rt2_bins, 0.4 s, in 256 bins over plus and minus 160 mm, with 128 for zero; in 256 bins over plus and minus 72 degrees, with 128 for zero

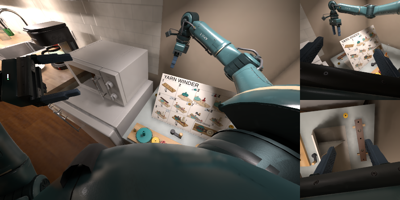R 538 -427 1113, 10 14 -99, 67 -74 -3, 64. L 413 51 1260, -2 -100 -7, -92 4 -38, 110. Base. Head -28 49. Camera 99 -36 1421, 59 -31 -75, -46 -89 0

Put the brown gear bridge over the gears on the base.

0 132 125 72 131 126 132 106 128 128 128 128 128 128 0 128 128 128 128 128
